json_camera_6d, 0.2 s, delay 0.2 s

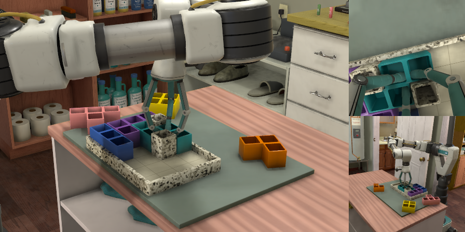R -18 43 1300, -3 93 38, -14 37 -92, 9, tips 0 -6 198, 12 6 200, -13 6 200. Camera 605, 0 -92 -39
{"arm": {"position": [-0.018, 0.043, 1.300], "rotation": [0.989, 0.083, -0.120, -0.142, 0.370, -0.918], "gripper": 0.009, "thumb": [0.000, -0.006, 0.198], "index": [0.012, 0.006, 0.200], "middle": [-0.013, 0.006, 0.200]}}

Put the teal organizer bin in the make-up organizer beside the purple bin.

{"arm": {"position": [-0.018, 0.045, 1.301], "rotation": [0.989, 0.083, -0.120, -0.142, 0.372, -0.917], "gripper": 0.024, "thumb": [0.000, -0.018, 0.199], "index": [0.018, 0.010, 0.200], "middle": [-0.019, 0.010, 0.200]}}
